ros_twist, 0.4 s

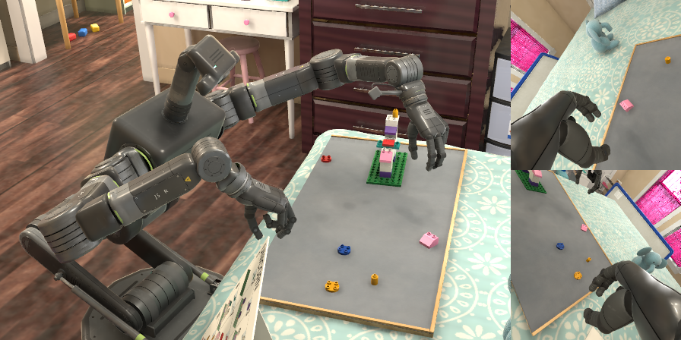R 558 -231 194, 2 -1 -100, 74 68 1, 28, tips 15 25 124, 24 68 126, 6 68 125, -10 40 66, -21 39 60. L 727 221 183, 2 0 -100, -86 50 -1, 47, tips 15 -16 124, 24 -78 126, 6 -78 125, -10 -41 65, -21 -39 59. Base. Camera 1181 -1218 1000, -48 73 -49, 85 52 -5

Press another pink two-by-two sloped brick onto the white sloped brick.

right_twist: {linear: {x: 0.000, y: -0.002, z: -0.001}, angular: {x: 0.00, y: 0.00, z: 0.00}}
right_gripper: {position: 0.028}
right_thumb: {thumb_x: 0.000, thumb_y: 0.000, thumb_z: 0.000}
right_index: {index_x: 0.000, index_y: 0.000, index_z: 0.000}
right_middle: {middle_x: 0.000, middle_y: 0.000, middle_z: 0.000}
right_ring: {ring_x: 0.000, ring_y: 0.000, ring_z: 0.000}
right_little: {little_x: 0.000, little_y: 0.000, little_z: 0.000}
left_twist: {linear: {x: 0.109, y: -0.164, z: -0.186}, angular: {x: 0.01, y: 0.03, z: 0.20}}
left_gripper: {position: 0.046}
left_thumb: {thumb_x: 0.000, thumb_y: 0.000, thumb_z: 0.000}
left_index: {index_x: 0.000, index_y: 0.000, index_z: 0.000}
left_middle: {middle_x: 0.000, middle_y: 0.000, middle_z: 0.000}
left_ring: {ring_x: 0.000, ring_y: 0.000, ring_z: 0.000}
left_little: {little_x: 0.000, little_y: 0.000, little_z: 0.000}
cmd_vel: {linear: {x: 0.000, y: 0.000}, angular: {z: 0.000}}
